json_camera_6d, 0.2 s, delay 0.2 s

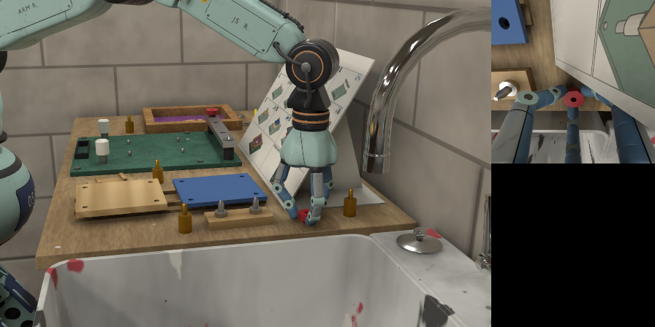R 103 83 972, -1 95 30, 95 10 -28, 26, tips 0 -19 147, 19 11 146, -19 11 146. Base. Camera 391, 1 -95 -30
{"arm": {"position": [0.103, 0.083, 0.972], "rotation": [0.300, -0.287, 0.910, 0.954, 0.099, -0.283], "gripper": 0.026, "thumb": [0.000, -0.019, 0.147], "index": [0.019, 0.011, 0.146], "middle": [-0.019, 0.011, 0.146]}, "base": [0.000, 0.000, 0.000]}

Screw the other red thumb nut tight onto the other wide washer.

{"arm": {"position": [0.080, 0.064, 0.947], "rotation": [0.182, -0.296, 0.938, 0.983, 0.056, -0.173], "gripper": 0.010, "thumb": [0.000, -0.007, 0.140], "index": [0.003, 0.002, 0.138], "middle": [-0.003, 0.001, 0.138]}, "base": [0.000, 0.000, 0.000]}
